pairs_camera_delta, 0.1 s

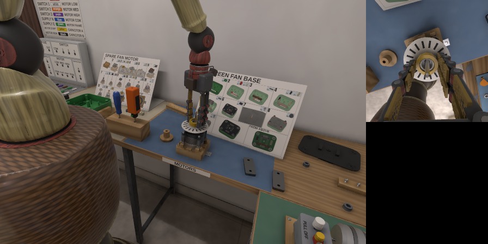R 47 -12 727, -3 87 48, 73 35 -59, 44. Base. Camera 484, 3 -88 -48

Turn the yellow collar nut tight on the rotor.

position x=+0 y=+0 z=-1 rotation rx=+0.0 ry=-0.1 rz=-0.1 grip=+10 | base forward=+0 left=+0 turn_left=+0.0
